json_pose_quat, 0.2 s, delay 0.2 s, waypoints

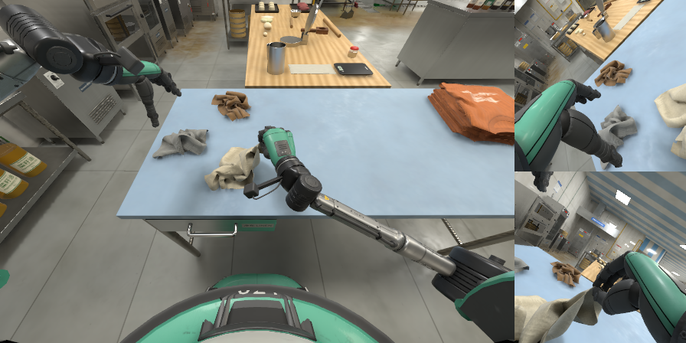R 492 -18 963, 69 24 -68, 67 14 73, 0, tips 17 46 121, 21 58 124, 4 56 124, -13 53 122, -27 56 109. L 521 236 1071, 16 -4 -99, -95 25 -17, 96, tips 15 12 123, 21 -102 126, 4 -106 125, -13 -107 121, -28 -105 102. Base. Head 0 48. Camera 117 0 1324, 60 0 -80, 0 -100 0
{"right": {"position": [0.492, -0.018, 0.963], "rotation": [0.218, 0.565, 0.722, 0.336], "gripper": 0.000, "thumb": [0.017, 0.046, 0.121], "index": [0.021, 0.058, 0.124], "middle": [0.004, 0.056, 0.124], "ring": [-0.013, 0.053, 0.122], "little": [-0.027, 0.056, 0.109]}, "left": {"position": [0.521, 0.236, 1.071], "rotation": [0.052, -0.608, 0.789, -0.068], "gripper": 0.096, "thumb": [0.015, 0.012, 0.123], "index": [0.021, -0.102, 0.126], "middle": [0.004, -0.106, 0.125], "ring": [-0.013, -0.107, 0.121], "little": [-0.028, -0.105, 0.102]}, "base": [0.000, 0.000, 0.000], "head": [0.000, 0.838]}

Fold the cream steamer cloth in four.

{"right": {"position": [0.495, -0.030, 1.034], "rotation": [0.198, 0.557, 0.735, 0.333], "thumb": [0.017, 0.051, 0.119], "index": [0.020, 0.052, 0.122], "middle": [0.004, 0.054, 0.123], "ring": [-0.013, 0.054, 0.122]}, "left": {"position": [0.520, 0.236, 1.071], "rotation": [0.052, -0.604, 0.792, -0.068], "index": [0.021, -0.106, 0.124], "ring": [-0.013, -0.108, 0.122]}, "head": [-0.010, 0.832]}
